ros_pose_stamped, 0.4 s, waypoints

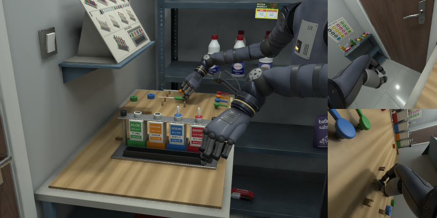R 462 -533 37, 55 -14 -82, 25 97 0, 0, tips 15 37 125, 16 57 125, 6 44 71, -10 40 63, -21 39 56. L 500 410 203, 24 -5 -97, -69 -71 -14, 0, tips 15 -37 124, 17 -57 126, 6 -44 74, -10 -40 66, -21 -39 60. Base. Camera 628 1144 610, -3 -94 -35, -100 4 -1
right_pose: {position: {x: 0.4615, y: -0.5327, z: 0.0373}, orientation: {x: 0.123, y: 0.946, z: -0.037, w: 0.297}}
right_gripper: {position: 0.0000}
right_thumb: {thumb_x: 0.0152, thumb_y: 0.0373, thumb_z: 0.1247}
right_index: {index_x: 0.0160, index_y: 0.0572, index_z: 0.1253}
right_middle: {middle_x: 0.0062, middle_y: 0.0437, middle_z: 0.0709}
right_ring: {ring_x: -0.0096, ring_y: 0.0402, ring_z: 0.0625}
right_little: {little_x: -0.0206, little_y: 0.0390, little_z: 0.0563}
left_pose: {position: {x: 0.4995, y: 0.4096, z: 0.2028}, orientation: {x: -0.917, y: 0.378, z: -0.123, w: 0.025}}
left_gripper: {position: 0.0000}
left_thumb: {thumb_x: 0.0148, thumb_y: -0.0370, thumb_z: 0.1240}
left_index: {index_x: 0.0165, index_y: -0.0569, index_z: 0.1257}
left_middle: {middle_x: 0.0064, middle_y: -0.0435, middle_z: 0.0742}
left_ring: {ring_x: -0.0099, ring_y: -0.0399, ring_z: 0.0658}
left_little: {little_x: -0.0214, little_y: -0.0389, little_z: 0.0596}
base: {forward: 0.0000, left: 0.0000, turn_left: 0.000}

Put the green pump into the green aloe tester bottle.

right_pose: {position: {x: 0.4595, y: -0.5314, z: 0.0493}, orientation: {x: 0.126, y: 0.960, z: -0.032, w: 0.249}}
right_thumb: {thumb_x: 0.0162, thumb_y: 0.0512, thumb_z: 0.1199}
right_index: {index_x: 0.0178, index_y: 0.0466, index_z: 0.1216}
right_middle: {middle_x: 0.0062, middle_y: 0.0438, middle_z: 0.0665}
right_ring: {ring_x: -0.0096, ring_y: 0.0407, ring_z: 0.0583}
right_little: {little_x: -0.0206, little_y: 0.0389, little_z: 0.0538}
left_pose: {position: {x: 0.4994, y: 0.4098, z: 0.2030}, orientation: {x: -0.917, y: 0.378, z: -0.123, w: 0.025}}
left_gripper: {position: 0.0002}
left_thumb: {thumb_x: 0.0148, thumb_y: -0.0369, thumb_z: 0.1240}
left_index: {index_x: 0.0165, index_y: -0.0568, index_z: 0.1257}
left_middle: {middle_x: 0.0064, middle_y: -0.0435, middle_z: 0.0743}
left_little: {little_x: -0.0205, little_y: -0.0393, little_z: 0.0594}
